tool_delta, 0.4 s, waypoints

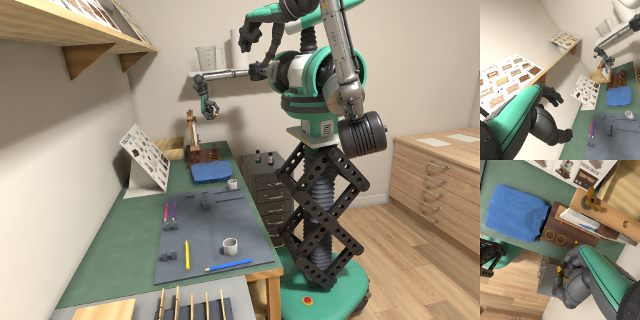R -148 286 1539, 78 62 -7, -62 78 10, 3, tips 17 34 106, 18 58 108, 7 45 63, -10 43 56, -22 42 51. L 42 -11 758, -37 87 33, 63 50 -59, 57, tips 15 -11 124, 23 -83 126, 6 -82 126, -10 -40 66, -21 -39 59. Base. Camera 1315, -3 34 94, 100 8 0

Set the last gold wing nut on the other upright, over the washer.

R444522469475528555497t500504498i501494497m500500500r500500500l501499500 L500501500501500500500t500499500r500500500l500500499 B500500500
